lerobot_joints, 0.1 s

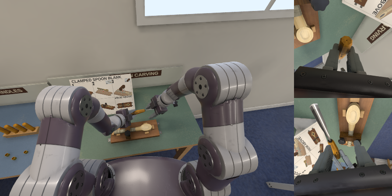R joints -11 13 19 115 -125 -35 33, 395 -16 210, 7 50 -86, -93 -29 -24, 52. L joints -2 -10 60 121 -34 -47 -51, 407 86 180, 69 -43 -59, 71 20 68, 23. Torso joints 739. Base. Head 0 50. Camera 19 0 791, 64 0 -77, 0 -100 0
{"right_j1.pos": -10.9, "right_j2.pos": 12.9, "right_j3.pos": 19.3, "right_j4.pos": 115.2, "right_j5.pos": -124.6, "right_j6.pos": -35.3, "right_j7.pos": 33.3, "right_grip.pos": 55, "left_j1.pos": -2.1, "left_j2.pos": -9.6, "left_j3.pos": 60.1, "left_j4.pos": 120.9, "left_j5.pos": -33.9, "left_j6.pos": -46.8, "left_j7.pos": -51.3, "left_grip.pos": 25, "t1.pos": 739.2, "forward.pos": 0.0, "left.pos": 0.0, "turn_left.pos": 0.0, "pan.pos": 0.0, "tilt.pos": 50.0}

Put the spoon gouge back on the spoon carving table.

{"right_j1.pos": -10.9, "right_j2.pos": 12.9, "right_j3.pos": 19.3, "right_j4.pos": 115.1, "right_j5.pos": -124.7, "right_j6.pos": -35.4, "right_j7.pos": 33.3, "right_grip.pos": 55, "left_j1.pos": 2.7, "left_j2.pos": -0.6, "left_j3.pos": 53.9, "left_j4.pos": 119.3, "left_j5.pos": -52.6, "left_j6.pos": -47.9, "left_j7.pos": -33.2, "left_grip.pos": 0, "t1.pos": 739.2, "forward.pos": -0.1, "left.pos": 0.0, "turn_left.pos": 0.0, "pan.pos": -0.2, "tilt.pos": 49.9}
